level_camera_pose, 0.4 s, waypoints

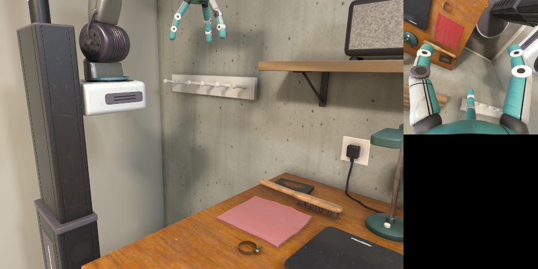R -2 -67 722, 0 100 0, -68 0 73, 119, tips 0 -69 123, 59 34 123, -59 34 123. Camera 410, 0 24 97, 100 0 0
R500483430500600500432500573119t500500500i500500500m500500500

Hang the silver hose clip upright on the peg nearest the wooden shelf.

R500510430
